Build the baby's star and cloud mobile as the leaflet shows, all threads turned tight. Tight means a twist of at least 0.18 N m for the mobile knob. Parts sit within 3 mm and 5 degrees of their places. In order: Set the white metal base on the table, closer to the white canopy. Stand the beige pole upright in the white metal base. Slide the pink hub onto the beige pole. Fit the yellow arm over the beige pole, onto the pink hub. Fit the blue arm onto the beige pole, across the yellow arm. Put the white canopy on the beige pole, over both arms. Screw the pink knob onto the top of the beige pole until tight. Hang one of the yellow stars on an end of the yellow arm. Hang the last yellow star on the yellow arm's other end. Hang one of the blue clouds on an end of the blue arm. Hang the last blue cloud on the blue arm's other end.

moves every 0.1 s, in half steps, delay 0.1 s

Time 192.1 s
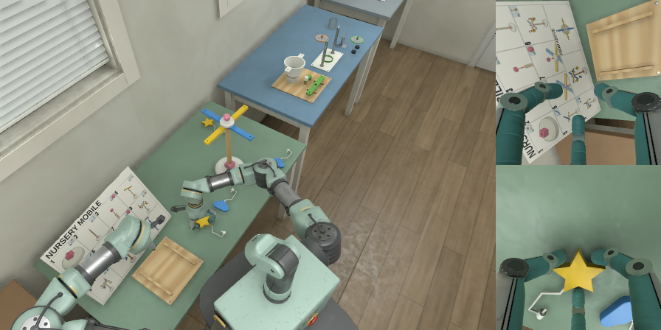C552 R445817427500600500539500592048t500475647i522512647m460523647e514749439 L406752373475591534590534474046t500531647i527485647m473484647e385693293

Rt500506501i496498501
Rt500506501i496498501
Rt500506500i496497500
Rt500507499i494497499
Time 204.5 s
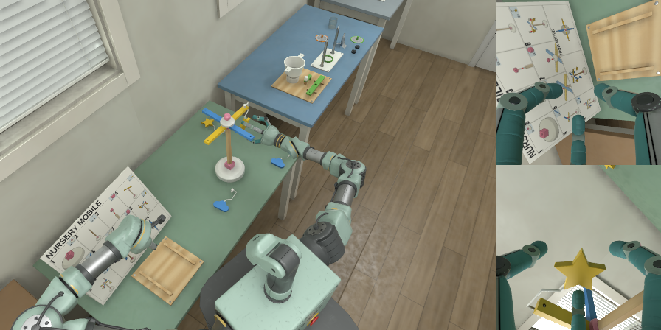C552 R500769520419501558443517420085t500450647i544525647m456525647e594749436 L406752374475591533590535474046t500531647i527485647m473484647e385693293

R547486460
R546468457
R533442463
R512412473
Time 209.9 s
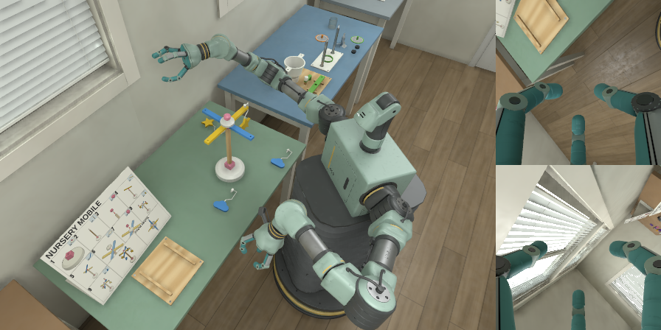C552 R415684512414501449551517416085t500450647i544525647m456525647e515726561 L504752363459591490560535572046t500531647i527485647m473484647e571693313

B489463540
B490469534
B492474528
R505496498500500500500 B494480522
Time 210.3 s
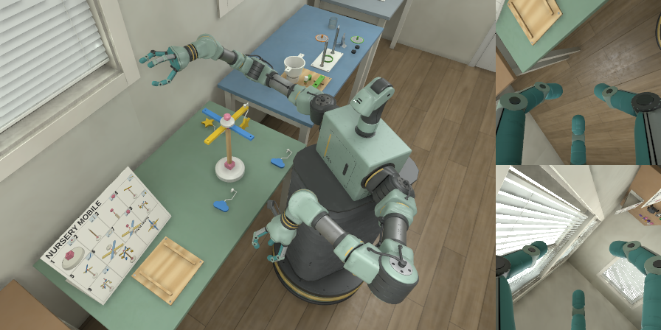C552 R407684506421501439560517422085t500450647i544525647m456525647e503726566 L512752368461591486551535579046t500531647i527485647m473484647e584693325

B496486515
B497492509
hold
hold
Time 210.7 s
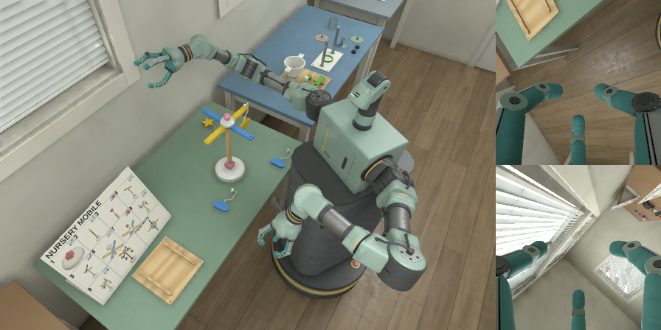C552 R405684503423502436563517424085t500450647i544525647m456525647e499726567 L515752370461591484548535581046t500531647i527485647m473484647e588693329

R505494498
hold
hold
hold
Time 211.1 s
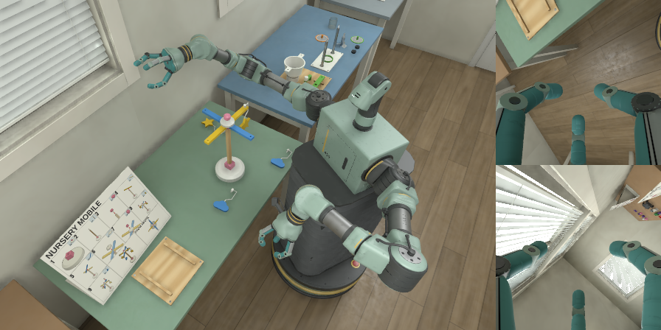C552 R405683503423502436563517424085t500450647i544525647m456525647e499726567 L516752370461591484548534581046t500531647i527485647m473484647e588693329

hold
hold
hold
R503498499 L503500499
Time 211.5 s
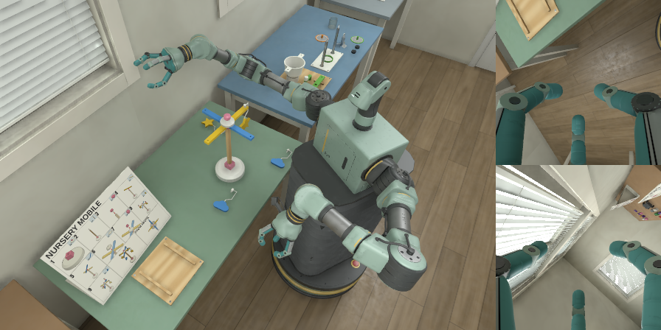C552 R405684503423502436563517424085t500450647i544525647m456525647e499726567 L516752370461591484548535581046t500531647i527485647m473484647e588693329

R503508499e497512497 L502510501e496512500
R504524500e497528497 L502524501e496528500
R504540500e497544497 L503542499e496544500
R503554499e500552500 L503554499e496554499
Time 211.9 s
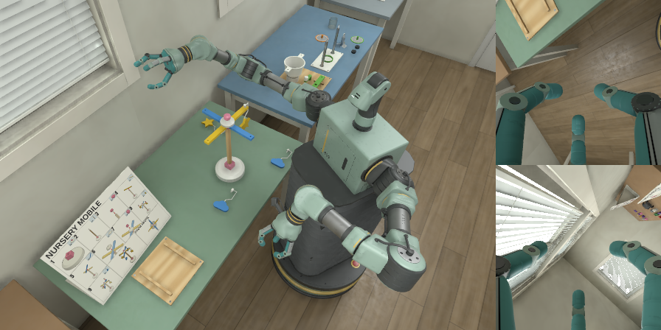C552 R405686503423502436563517424085t500450647i544525647m456525647e499730568 L515755370461591484548535581046t500531647i527485647m473484647e587697329

R503554499e500554500 L503556499e496556499
R504552500e499552497 L504554500e498554499
R504546500e495552496 L504548500e498552499
R504544500e495550496 L504546500e497550501
